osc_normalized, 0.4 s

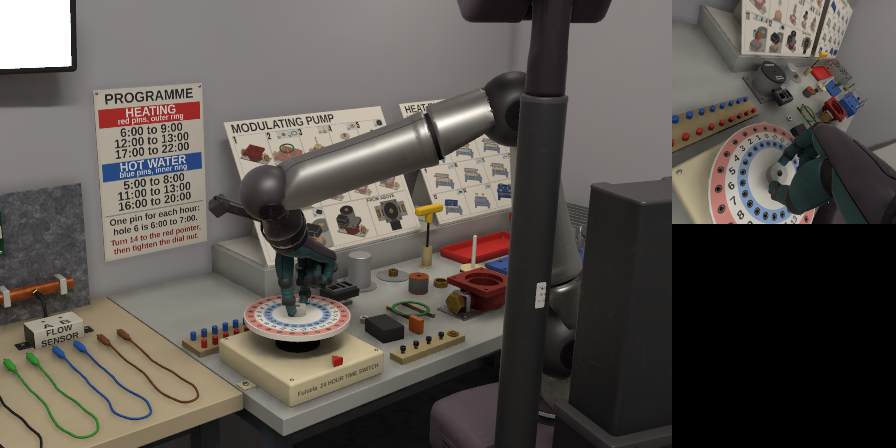R 293 330 108, 0 0 -100, 67 -74 0, 12, tips 16 28 124, 16 64 125, 7 45 63, -10 43 56, -22 42 51. Base. Camera -823 703 585, 89 -35 -28, -36 -93 1

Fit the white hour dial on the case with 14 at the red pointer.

[-0.004, 0.000, -0.062, 0.000, 0.000, 0.000, 1.00, 0.000, 0.000, 0.000, 0.000, 0.000, 0.000, 0.000, 0.000, 0.000, 0.000, 0.000, 0.000, 0.000, 0.000, 0.000, 0.000, 0.000, 0.000]
